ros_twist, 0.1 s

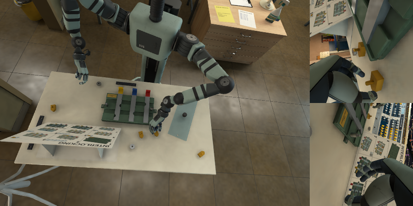R 433 -294 127, 58 -29 -77, 45 89 0, 38, tips 13 14 104, 20 64 105, 5 65 105, -9 34 55. L 516 233 31, 46 43 -78, -71 71 -3, 22, tips 12 -16 104, 12 -63 105, 5 -37 62, -8 -34 55. Base. Camera 761 193 923, -42 -4 -91, -36 93 13

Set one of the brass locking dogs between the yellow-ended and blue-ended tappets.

right_twist: {linear: {x: 0.000, y: 0.000, z: 0.000}, angular: {x: 0.00, y: 0.00, z: 0.00}}
right_gripper: {position: 0.038}
right_thumb: {thumb_x: 0.000, thumb_y: 0.000, thumb_z: 0.000}
right_index: {index_x: 0.000, index_y: 0.000, index_z: 0.000}
right_middle: {middle_x: 0.000, middle_y: 0.000, middle_z: 0.000}
right_ring: {ring_x: 0.000, ring_y: 0.000, ring_z: 0.000}
left_twist: {linear: {x: 0.016, y: 0.004, z: -0.045}, angular: {x: 0.00, y: 0.00, z: 0.00}}
left_gripper: {position: 0.021}
left_thumb: {thumb_x: 0.000, thumb_y: 0.000, thumb_z: 0.000}
left_index: {index_x: 0.000, index_y: 0.000, index_z: 0.000}
left_middle: {middle_x: 0.000, middle_y: 0.000, middle_z: 0.000}
left_ring: {ring_x: 0.000, ring_y: 0.000, ring_z: 0.000}
cmd_vel: {linear: {x: 0.000, y: 0.000}, angular: {z: 0.00}}
